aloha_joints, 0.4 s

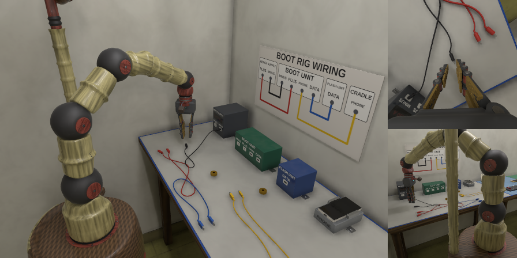R joints -56 4 41 72 0 63 -24, 360 496 888, 0 0 -100, -99 16 0, 22. Torso joints 33. Base. Camera 413 -717 1529, -1 89 -45, 100 0 -2
[-0.982, 0.067, 0.719, 1.250, 0.003, 1.101, -0.425, 0.17, 0.033, 0.000, 0.000, 0.000]

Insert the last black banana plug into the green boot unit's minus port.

[-0.969, 0.038, 0.741, 1.291, 0.003, 1.068, -0.609, 0.17, 0.033, 0.000, 0.000, 0.000]
